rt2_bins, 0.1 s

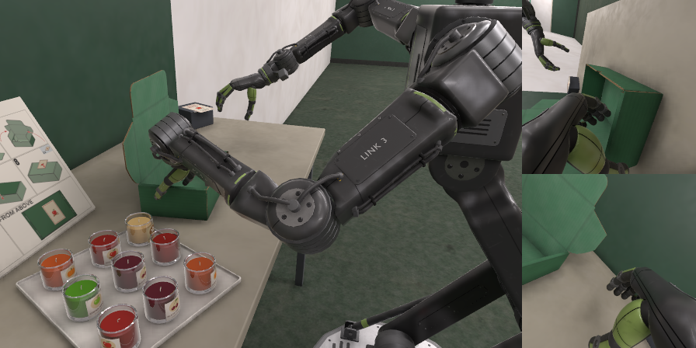R 580 -302 929, 30 13 -94, 87 37 33, 75, tips 15 2 125, 21 92 125, 4 92 125, -12 92 122, -27 91 109. L 586 114 861, 55 -10 -83, 20 98 1, 75, tips 14 -2 124, 21 -92 125, 4 -92 125, -12 -92 121, -27 -90 109. Base. Camera 194 819 1257, 23 -88 -42, -96 -26 2

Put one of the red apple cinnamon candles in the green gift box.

0 128 128 128 128 128 128 56 128 128 128 128 128 128 128 128 128 128 128 128 128 128 128 125 129 136 128 129 129 56 128 128 128 128 128 128 128 128 128 128 128 128 128 128 128 128 128 128
